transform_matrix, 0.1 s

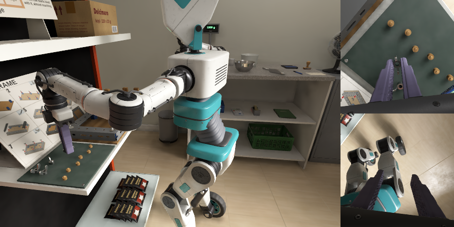R 231 -294 107, -26 14 -96, -49 -87 0, 56. L 311 562 33, 1 0 -100, -97 24 0, 15. Base. Camera -322 892 435, 47 -79 -40, -86 -51 -1
right matrix: 0.833 -0.490 -0.258 0.231 -0.470 -0.871 0.141 -0.294 -0.294 0.004 -0.956 0.107; gripper: 0.056
left matrix: -0.244 -0.970 0.005 0.311 -0.970 0.244 0.001 0.562 -0.002 -0.005 -1.000 0.033; gripper: 0.015
base: 0.000 0.000 0.000

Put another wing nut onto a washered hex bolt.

right matrix: 0.832 -0.490 -0.258 0.231 -0.470 -0.871 0.141 -0.294 -0.294 0.004 -0.956 0.107
left matrix: -0.115 -0.993 0.001 0.339 -0.993 0.115 -0.006 0.543 0.006 -0.001 -1.000 0.043; gripper: 0.000
